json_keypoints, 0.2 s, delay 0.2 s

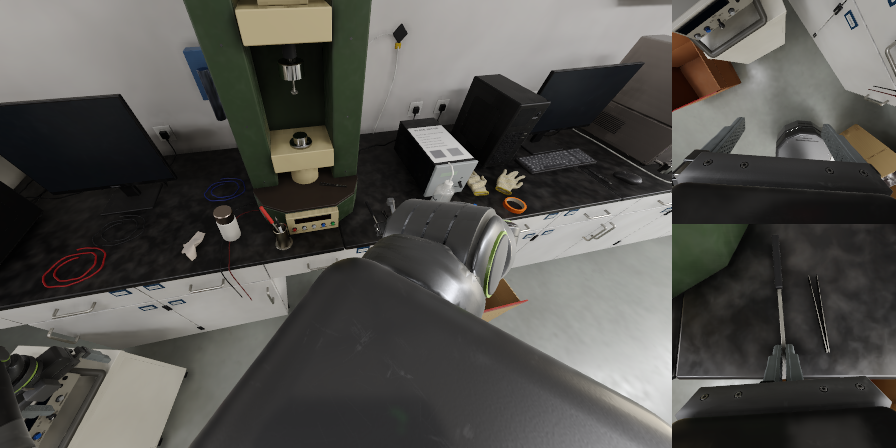R 251 -666 17, 35 -31 -89, -66 -75 0, 5. L 641 234 122, 0 0 -100, 0 -100 0, 110. Camera 97 -66 786, 34 -53 -78, -84 -55 0
{"right": {"points": [209.5, -629.0, 122.8, 259.6, -656.4, 16.5, 243.3, -674.9, 16.5]}, "left": {"points": [641.3, 233.6, 242.4, 641.1, 168.8, 122.2, 641.1, 298.8, 122.5]}}

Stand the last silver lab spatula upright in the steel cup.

{"right": {"points": [238.0, -621.6, 195.8, 268.5, -645.5, 81.8, 253.0, -658.1, 82.1]}, "left": {"points": [641.1, 233.8, 242.4, 641.0, 168.9, 122.3, 641.0, 298.9, 122.4]}}
